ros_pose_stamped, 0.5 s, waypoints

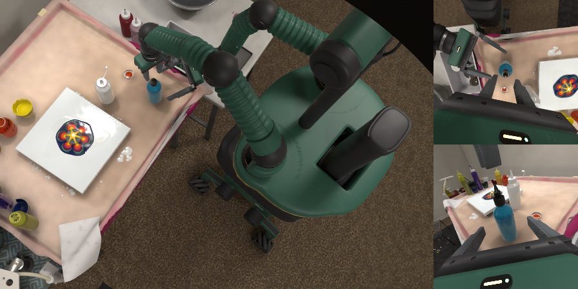R 531 149 101, 42 80 -42, 89 -46 0, 110. L 553 191 231, 0 0 -100, 17 98 0, 44. Camera 49 656 1669, 11 -28 -95, -75 -66 11
right_pose: {position: {x: 0.5313, y: 0.1490, z: 0.1008}, orientation: {x: -0.721, y: -0.436, z: -0.460, w: 0.279}}
right_gripper: {position: 0.1100}
left_pose: {position: {x: 0.5533, y: 0.1907, z: 0.2314}, orientation: {x: 0.088, y: 0.996, z: 0.001, w: 0.000}}
left_gripper: {position: 0.0442}

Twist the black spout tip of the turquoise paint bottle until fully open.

right_pose: {position: {x: 0.5590, y: 0.2037, z: 0.0733}, orientation: {x: -0.722, y: -0.436, z: -0.460, w: 0.277}}
right_gripper: {position: 0.0661}
left_pose: {position: {x: 0.5524, y: 0.1903, z: 0.2170}, orientation: {x: 0.088, y: 0.996, z: 0.001, w: 0.000}}
left_gripper: {position: 0.0362}
